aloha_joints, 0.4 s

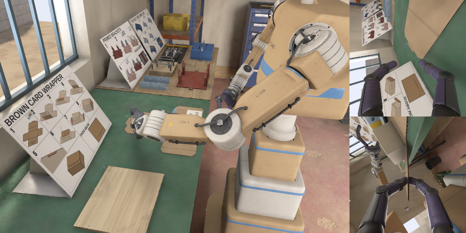R joints 10 53 -73 109 1 14 -126, 242 -80 45, 31 91 -26, -55 -5 -83, 0, tips 0 -6 145, 0 6 146. L joints 46 27 -50 59 -38 11 34, 571 120 82, 49 -76 -44, -24 37 -90, 49, tips 0 33 146, 0 -33 147. Torso joints 536. Base. Camera 259 987 664, 15 -84 -52, -98 -19 2
[0.807, 0.465, -0.872, 1.023, -0.658, 0.191, 0.598, 0.39, 0.000, 0.033, 0.146, 0.000, -0.033, 0.147, 0.181, 0.922, -1.281, 1.905, 0.025, 0.238, -2.191, 0.00, 0.000, -0.006, 0.145, 0.000, 0.006, 0.146, 0.536, 0.000, 0.000, 0.000]

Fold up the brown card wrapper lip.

[0.808, 0.464, -0.873, 1.019, -0.658, 0.192, 0.597, 0.39, 0.000, 0.033, 0.146, 0.000, -0.033, 0.147, 0.187, 0.934, -1.220, 1.947, -0.020, 0.208, -1.855, 0.00, 0.000, 0.025, 0.122, 0.000, -0.038, 0.109, 0.536, 0.000, 0.000, 0.000]
